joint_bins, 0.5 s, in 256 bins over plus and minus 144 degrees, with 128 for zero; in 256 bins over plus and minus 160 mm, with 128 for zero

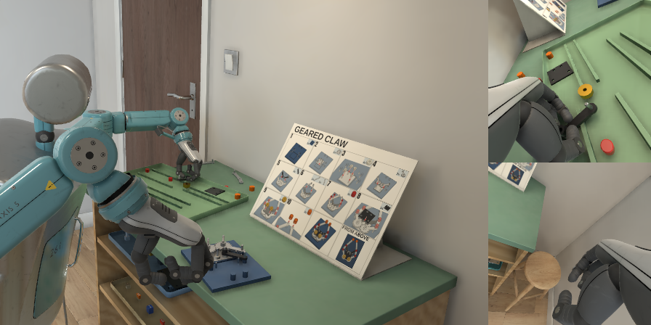R joints 139 83 -81 114 95 -90 23, 490 -392 208, 0 0 -100, 99 15 0, 8, tips 18 30 107, 18 63 108, 6 43 74. L joints 112 101 -93 74 125 -83 -55, 386 593 6, -19 -18 -96, -85 51 7, 1, tips 18 -34 106, 18 -57 108, 6 -43 68. Torso joints 110. Base. Camera 576 -974 574, 0 95 -30, 100 1 5

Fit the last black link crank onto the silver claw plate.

128 128 128 128 128 128 128 21 128 128 128 128 128 128 128 128 128 129 128 134 128 126 122 132 0 128 128 128 128 128 128 128 127 125 128 128 128 128
